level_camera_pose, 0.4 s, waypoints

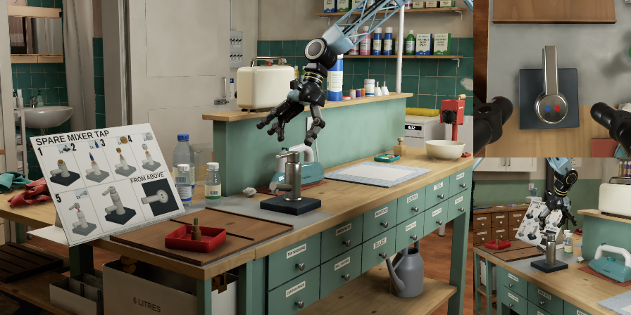R 181 257 1860, -31 91 -29, -73 -3 68, 80, tips 0 -53 176, 30 124 158, 0 51 178, -30 124 157. Camera 482, 0 17 99, 100 0 0
R545564715469591471427497568080t500500500i500500500m500500500r500500500

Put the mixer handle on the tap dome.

R550553713477594475426500568090t500495499m500504500
